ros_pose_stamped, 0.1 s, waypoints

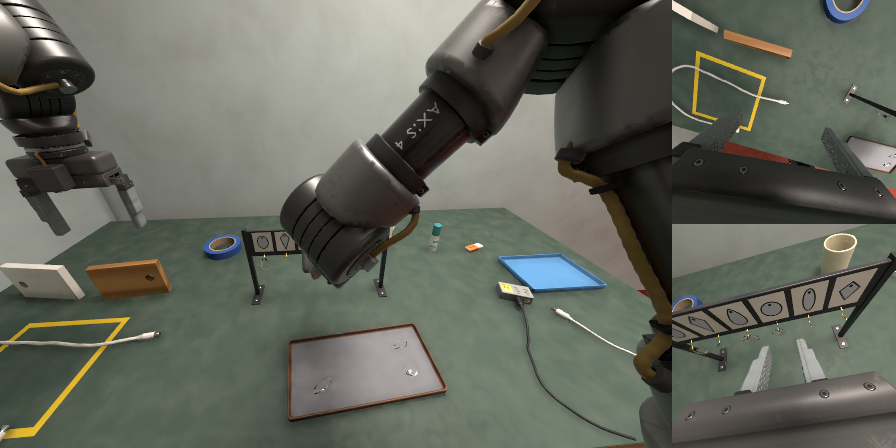R 529 -92 149, 73 -9 -68, -12 -99 0, 36. L 579 317 261, 0 0 -100, 0 -100 0, 110. Base. Camera 139 -18 468, 85 -18 -50, -20 -98 0
right_pose: {position: {x: 0.5289, y: -0.0924, z: 0.1491}, orientation: {x: 0.914, y: -0.056, z: 0.400, w: 0.026}}
right_gripper: {position: 0.0357}
left_pose: {position: {x: 0.5788, y: 0.3169, z: 0.2612}, orientation: {x: 1.000, y: 0.000, z: 0.000, w: 0.000}}
left_gripper: {position: 0.1100}
base: {forward: 0.0000, left: 0.0000, turn_left: 0.000}

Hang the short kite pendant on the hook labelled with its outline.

right_pose: {position: {x: 0.5305, y: -0.0917, z: 0.1458}, orientation: {x: 0.915, y: -0.057, z: 0.398, w: 0.025}}
left_pose: {position: {x: 0.5782, y: 0.3166, z: 0.2616}, orientation: {x: 1.000, y: 0.000, z: 0.000, w: 0.000}}
base: {forward: -0.0005, left: 0.0000, turn_left: 0.000}
